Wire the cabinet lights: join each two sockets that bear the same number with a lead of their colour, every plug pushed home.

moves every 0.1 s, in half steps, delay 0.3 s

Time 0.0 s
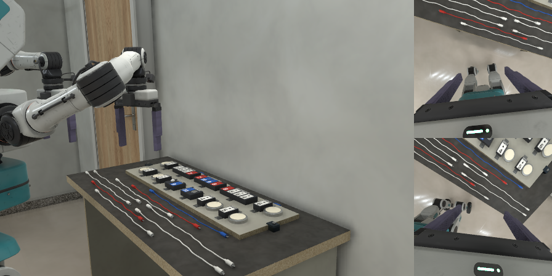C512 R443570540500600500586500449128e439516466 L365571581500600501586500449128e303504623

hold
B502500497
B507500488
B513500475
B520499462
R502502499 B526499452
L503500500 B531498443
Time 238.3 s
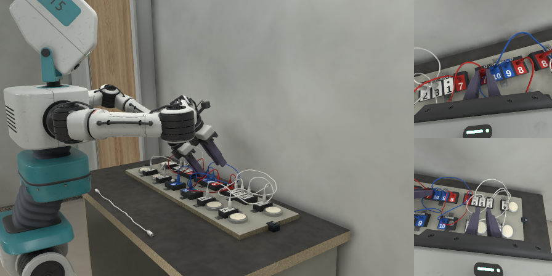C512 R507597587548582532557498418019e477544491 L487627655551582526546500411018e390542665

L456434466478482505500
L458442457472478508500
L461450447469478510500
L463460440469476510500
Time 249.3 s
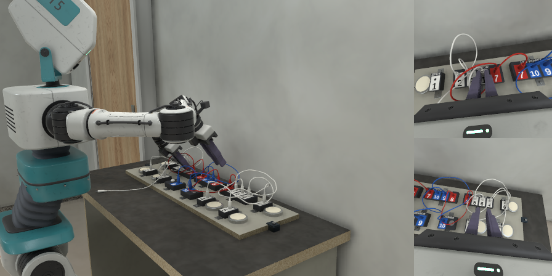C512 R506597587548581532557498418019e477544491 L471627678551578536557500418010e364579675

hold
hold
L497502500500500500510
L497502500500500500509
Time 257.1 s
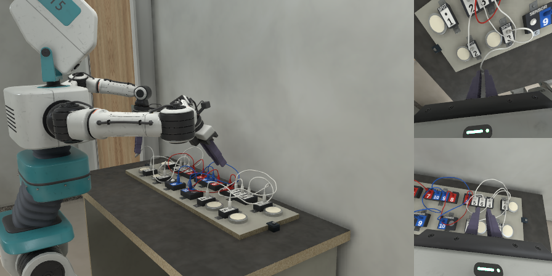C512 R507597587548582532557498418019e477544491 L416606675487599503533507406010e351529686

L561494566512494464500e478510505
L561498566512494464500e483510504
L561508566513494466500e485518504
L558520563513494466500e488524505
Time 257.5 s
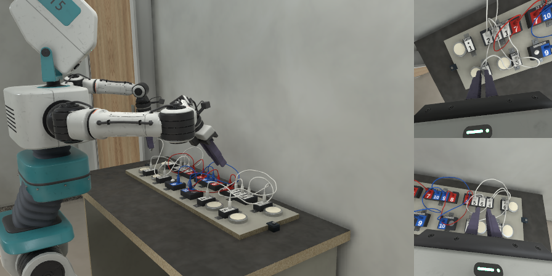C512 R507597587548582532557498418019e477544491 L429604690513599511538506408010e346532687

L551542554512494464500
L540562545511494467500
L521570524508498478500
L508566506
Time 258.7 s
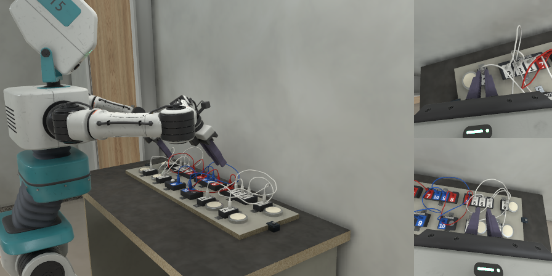C512 R507597587548582532557498418019e477544491 L448622710551582526546501411010e342545689

L500514500
L500520500
L500520500
L497522500
L496530498
L495538497e504506499
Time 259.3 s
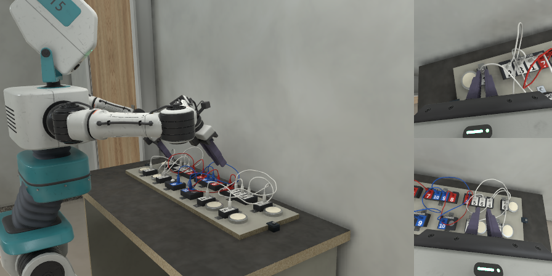C512 R507597587548582532557498418019e477544491 L448625711551582526546501411011e343546689

L492540496
L492538496
L493534498
L496522498
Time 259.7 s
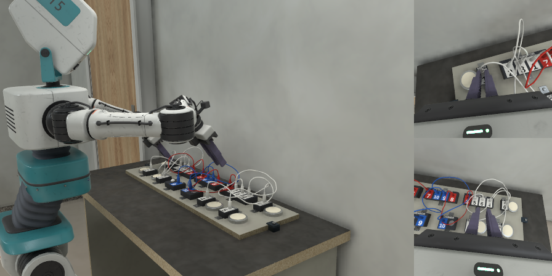C512 R506597587548582532557498418019e477544491 L448627710552581527546501411011e342547689

L500508500
L500506500
hold
hold
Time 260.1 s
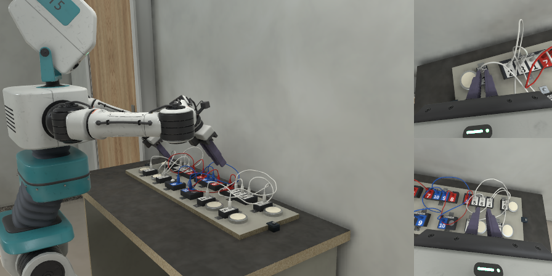C512 R506597587548582532557498418019e477544491 L448627711553580527546500411010e342547689

hold
L500506500498500501510
L500506500498500501508
hold
hold
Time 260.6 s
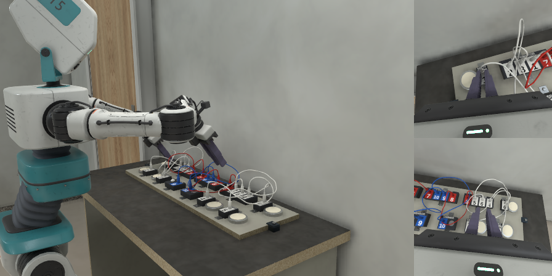C512 R507597587548582532557498418019e477544491 L448627711551582527546501411010e343546689

hold
hold
hold
hold
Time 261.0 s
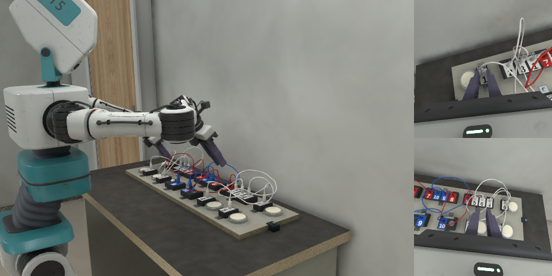C512 R507597587548582532557498418019e477544491 L448628711551582526546500411018e343546689

hold
L482472491
L463442481
L451422473
L446420470e436466499
L440420466
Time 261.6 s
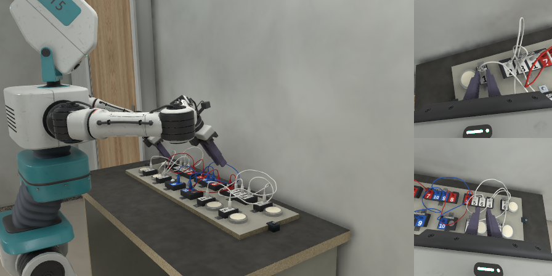C512 R507598587548582532557498418019e477544491 L447625710551582526546500411018e341546689

L435422463
L434426462
L431430459
L429434455
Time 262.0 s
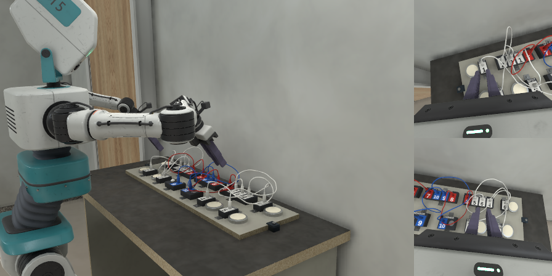C512 R507598587548582532557498418019e477544491 L435608703551582527546501411018e327539689

L431440459
L450458472
L473480483
L489494493
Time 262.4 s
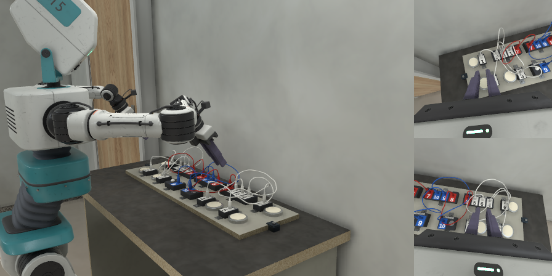C512 R507597587548582532557498418019e477544491 L420592694551582527546500411018e311539685

hold
hold
hold
hold
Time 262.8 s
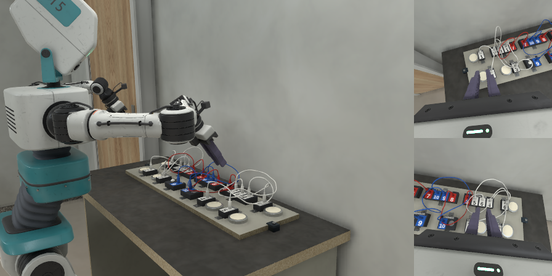C512 R507597587548582532557498418019e477544491 L413587690551582526546500411018e304540683

hold
hold
hold
hold
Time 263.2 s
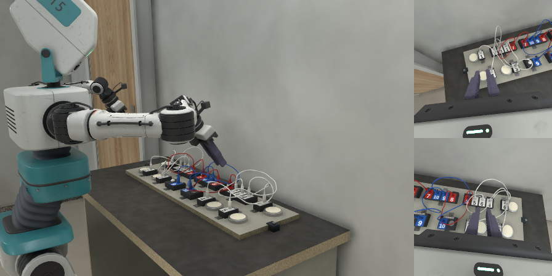C512 R507597587548582532557498418019e477544491 L413587690551582526546500411018e304540683

hold
hold
hold
hold
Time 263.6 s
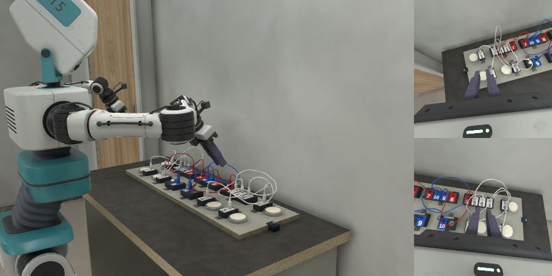C512 R507597587548582532557498418019e477544491 L413587690551582526546500411018e304540683

done
